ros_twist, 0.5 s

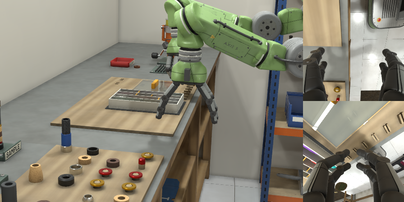R 484 -165 869, -11 13 -99, -72 -70 -2, 14, tips 19 -15 147, 18 15 147, -18 14 146, -18 -14 147. L 452 256 870, 0 0 -100, -99 10 0, 126, tips 18 74 147, 18 -74 147, -18 -74 146, -18 74 147. Base. Camera 428 1561 1262, 9 -96 -26, -99 -10 3

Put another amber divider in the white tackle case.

right_twist: {linear: {x: -0.064, y: -0.239, z: -0.002}, angular: {x: -0.01, y: -0.01, z: 0.97}}
right_gripper: {position: 0.014}
right_thumb: {thumb_x: 0.000, thumb_y: 0.000, thumb_z: 0.000}
right_index: {index_x: 0.000, index_y: 0.000, index_z: 0.000}
right_middle: {middle_x: 0.000, middle_y: 0.000, middle_z: 0.000}
right_ring: {ring_x: 0.000, ring_y: 0.000, ring_z: 0.000}
left_twist: {linear: {x: 0.000, y: 0.000, z: 0.000}, angular: {x: 0.00, y: 0.00, z: 0.00}}
left_gripper: {position: 0.126}
left_thumb: {thumb_x: 0.000, thumb_y: 0.000, thumb_z: 0.000}
left_index: {index_x: 0.000, index_y: 0.000, index_z: 0.000}
left_middle: {middle_x: 0.000, middle_y: 0.000, middle_z: 0.000}
left_ring: {ring_x: 0.000, ring_y: 0.000, ring_z: 0.000}
cmd_vel: {linear: {x: 0.000, y: 0.000}, angular: {z: 0.000}}
